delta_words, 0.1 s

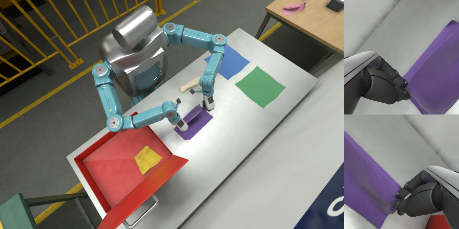R 9 946 312, -16 97 18, 72 24 -65, 0, tips 16 48 123, 23 55 127, 4 44 124. L 168 946 441, -16 97 19, -52 -24 82, 0, tips 12 -42 125, 21 -48 125, 6 -51 127. Base. Camera 1039, -4 92 39, 100 4 0

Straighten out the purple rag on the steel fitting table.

R right 14 down 12 near 12 tipaway 3 ccw 1 tipleft 2 open 1t502525487i496476489m501493496 L right 12 down 12 near 8 tipaway 3 ccw 1 tipleft 2t507468484i498520490m499513493
